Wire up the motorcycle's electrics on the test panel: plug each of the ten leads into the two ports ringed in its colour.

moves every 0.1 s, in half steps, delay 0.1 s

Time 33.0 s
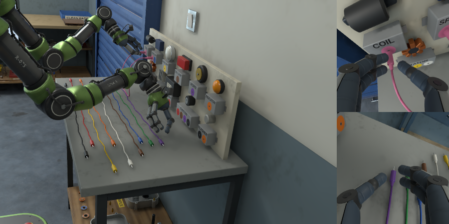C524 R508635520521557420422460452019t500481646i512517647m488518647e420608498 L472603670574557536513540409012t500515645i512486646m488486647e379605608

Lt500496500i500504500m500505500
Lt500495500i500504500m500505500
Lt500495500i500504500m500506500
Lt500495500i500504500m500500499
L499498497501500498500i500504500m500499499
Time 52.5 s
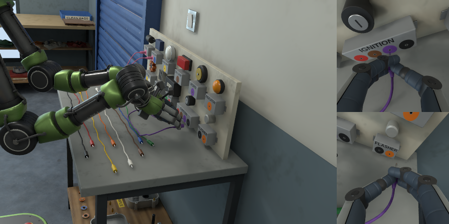C524 R517618498579557522550460423000t500497642i512501644m488513648e406620465 L520634545569562538515539409000t500504641i512503644m488488647e395607556

L507498505
L503498503
L501498503
hold
hold
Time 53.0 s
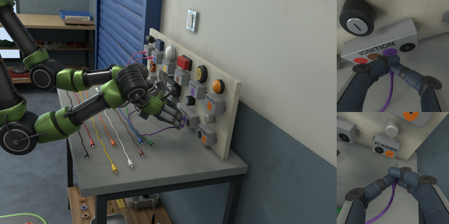C524 R517618498579557522550460423000t500497642i512501644m488513648e406620465 L521634545568562538516539409000t500504641i512503644m488487647e396606556

L503498503
L507498505
L510498508t500489494i500508495m500518492
L513498510t500486492i500511493m500520490
L515498510t500483490i500514492m500523489
L515500510t500480488i500516490m500526487
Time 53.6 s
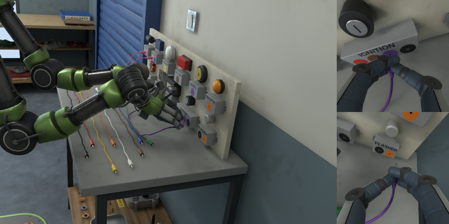C524 R517618498579557522550460423000t500497642i512501644m488513648e406620465 L522634546568562538515539409000t500504641i512503644m488488647e397606556

L514498512t500477485i500518488m500528485
L516498513t500474482i500520486m500531483
hold
Li500518487m500530484
L511498511
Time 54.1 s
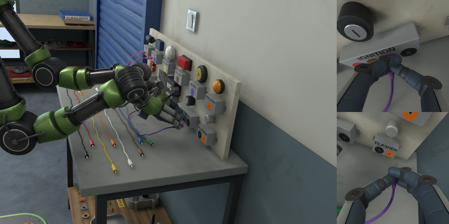C524 R517618498579557522550460423000t500497642i512501644m488513648e406620465 L524634546568563538515539409000t500504641i512506642m488488646e399604556

hold
hold
L499498504
L494498500
L492498499
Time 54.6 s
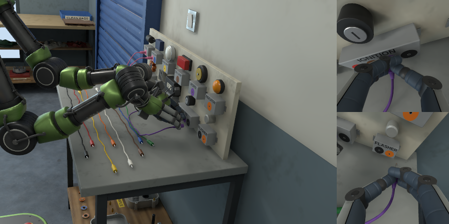C524 R517618498579557522550460423000t500497642i512501644m488513648e406620465 L525634546568562538515539409000t500504641i512506642m488488646e400604556

L492498499
Rt500512493m500483494 L497498501
L501498503
L503498503
Rt500510495i500493497m500483493 Lt500478485i500514490m500526487
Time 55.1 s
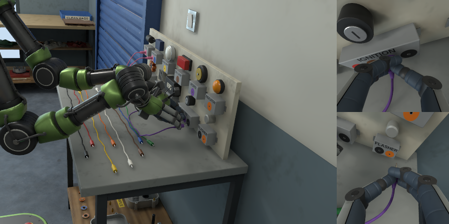C524 R517618498579557522550460423000t500497642i512501644m488513648e406620465 L524634546568562538515539409000t500504641i512506642m488488646e399605556

Lt500479487i500513491m500524488
Lt500477484i500515489m500527486
Rt500511495 Lt500474481i500518487m500530484
Rm500483493
Lt500486492i500510494m500516494
Lt500501500i500500501m500501500
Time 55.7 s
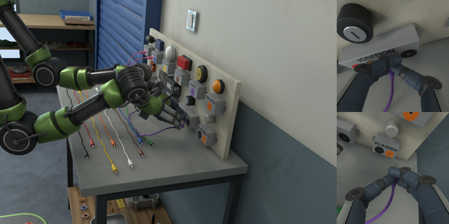C524 R517618498579557522550460423000t500496642i512501644m488513648e406620465 L525634546568562538515539409000t500504641i512505642m488488646e399604556

L493490501t500502500i500498500m500499500
L482480497t500503500i500498499m500497500
R497496503 L461454491t500503501i500497499m500496500
R494492509 L433420484t500508502i500488501m500494500
R490486520 L408386483t500509503i500483502m500497500
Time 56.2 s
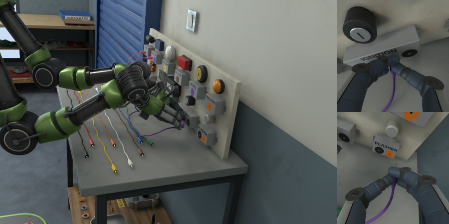C524 R518618499579557522550460423000t500496642i512501644m488513648e406620465 L521630545568562538516539409000t500506641i512501643m488485647e396607556

R485478533 L393360487t500510504i500484503
R482472545 L382354509500496500500t500507503i500489502
R478468554 L375360538500492500500
R479466558 L376388578502482501500i500497501
R477462562 L387426616502470501500
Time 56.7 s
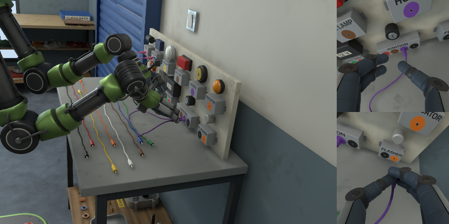C524 R515614506579557522550460423000t500496643i512501644m488513648e407620467 L500604547568562539517538409018t500518645i512484646m488482647e388611556

R477462562 L400464643502456501500t500501500
R477462564 L414488655503444499500
R477464562 L425502655504436500500
R479464563 L431506651504430500500
R484464562 L435508646504426500500
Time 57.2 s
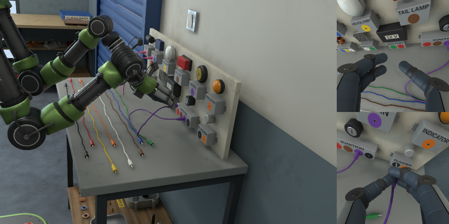C524 R511608517579557522550460423000t500496642i512501644m488513648e409619471 L483598572555561557541539418019t500519645i512483647m488482647e382615561

R487464564 L437508643503424499500
R498468564 L440510640505424498500
R510476562 L440510640505424498500
R527486556 L442508640505424498500
R540498544 L441508642504424500500
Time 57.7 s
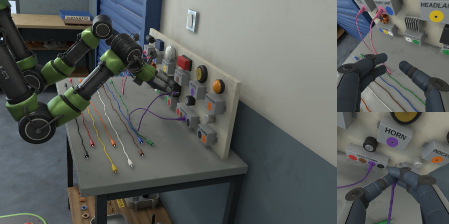C524 R510601530579557522550460423000t500496642i512501644m488513648e414617477 L471600601520559578576541449019t500519645i512483647m488482647e381616566

R549506533 L438510645503426499500
R547510523 L435514651503428499500
R539508516 L434528655505434498500
R526504510 L432552654504440500500
R515502506 L436584644504452500500
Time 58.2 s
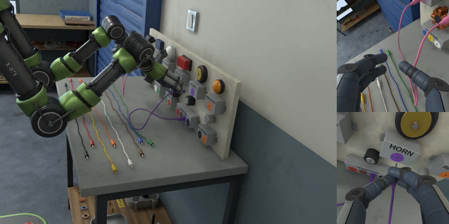C524 R520602537579557522550460423000t500496642i512501644m488513648e421613481 L457604634477558578591540498019t500519645i512483647m488482647e384614576

L443616626503466499500
L453630602503480499500
L461630575
L472608553
L480580533
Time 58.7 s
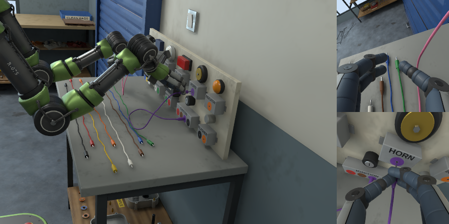C524 R521603538579557522550460423000t500496642i512501644m488513648e421612481 L446626657461557573590540517019t500519645i512483647m488482647e377616580

L489548522
L494526509
L497510503
Ri500492496m500482492
hold
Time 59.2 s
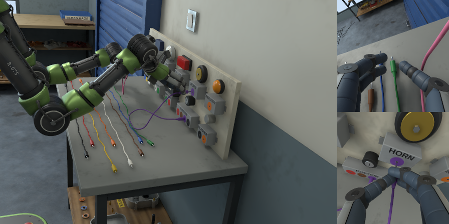C524 R521603538579557522550460423000t500496643i512501644m488513648e421612481 L445635660462557573590540516019t500519645i512483647m488482647e374617581

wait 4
L499498497
R498500499
hold
hold
R498498499
hold
hold
R500498500499502504500
R503498499497506507500
R504496501496506511500
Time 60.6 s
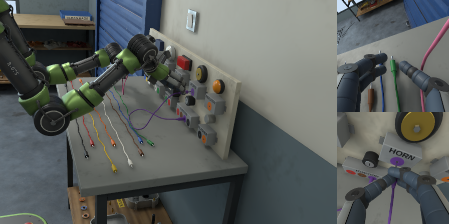C524 R521603538579557522550460423000t500496643i512501644m488512648e422612481 L445635660462557573590540516019t500519645i512483647m488482647e374617580

R504496501496508511500
R506496502
R507498503
R510498502499500502500
R508498501
